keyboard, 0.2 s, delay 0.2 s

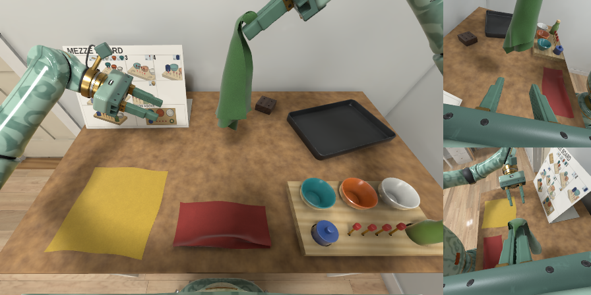R 53 125 370, -76 65 -1, -1 0 100, 2. L -172 306 369, 85 52 0, 0 0 -100, 45. Base. Head 0 52. Camera 543, 0 78 62, 100 0 0

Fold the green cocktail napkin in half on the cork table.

R> w1 e1 l1 z2
